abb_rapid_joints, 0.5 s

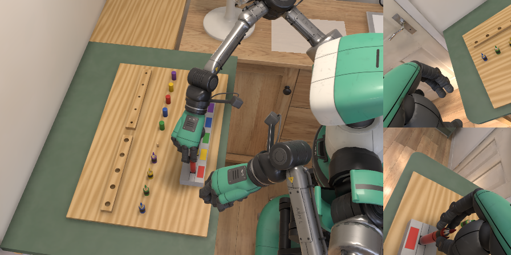R joints 139 29 -117 103 -48 39 158, 485 46 118, 0 2 -100, 22 98 2, 9, tips 15 34 124, 24 56 125, 6 59 125, -10 41 56, -22 41 51. L joints 137 77 -71 132 97 -106 62, 381 248 279, -1 -1 -100, -99 -15 1, 42, tips 15 -18 124, 23 -75 125, 6 -75 125, -10 -40 66, -21 -39 59. Torso joints 150. Base. Camera 387 698 1121, 9 -59 -80, -99 -15 0
T_ROB_R: MoveAbsJ [139.2,28.8,-117.4,103.3,-48.4,39.3,158.5], vmax, fine, tool0;
T_ROB_R: g_MoveTo 8.6;
T_ROB_R: Set_thumb [14.7,33.8,124.1];
T_ROB_R: Set_index [23.9,56.1,125.3];
T_ROB_R: Set_middle [6.3,58.6,125.5];
T_ROB_R: Set_ring [-10.2,41.5,56.5];
T_ROB_R: Set_little [-21.7,41.3,51.4];
T_ROB_L: MoveAbsJ [137.3,76.7,-71.2,131.8,97.1,-105.7,62.5], vmax, fine, tool0;
T_ROB_L: g_MoveTo 41.8;
T_ROB_L: Set_thumb [15.1,-18.1,124.3];
T_ROB_L: Set_index [23.4,-74.8,125.5];
T_ROB_L: Set_middle [6.3,-75.0,125.2];
T_ROB_L: Set_ring [-10.3,-40.2,66.3];
T_ROB_L: Set_little [-21.3,-39.5,59.1];
Set_torso [150.2];
Set_base [0.0,0.0,0.0];

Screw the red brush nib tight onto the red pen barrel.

T_ROB_R: MoveAbsJ [134.1,28.8,-112.7,99.1,-45.9,45.8,147.5], vmax, fine, tool0;
T_ROB_R: g_MoveTo 13.1;
T_ROB_R: Set_thumb [14.8,30.5,124.3];
T_ROB_R: Set_index [24.2,58.7,125.2];
T_ROB_R: Set_middle [6.5,60.7,125.4];
T_ROB_R: Set_ring [-9.2,41.5,56.5];
T_ROB_R: Set_little [-21.1,40.5,52.0];
T_ROB_L: MoveAbsJ [137.3,76.6,-71.3,131.7,97.0,-105.7,62.5], vmax, fine, tool0;
T_ROB_L: Set_thumb [15.2,-17.3,123.9];
T_ROB_L: Set_index [23.4,-74.9,125.4];
T_ROB_L: Set_middle [6.2,-75.0,125.1];
T_ROB_L: Set_ring [-10.3,-40.3,66.4];
T_ROB_L: Set_little [-21.0,-39.5,59.1];
Set_base [0.0,-0.1,0.0];
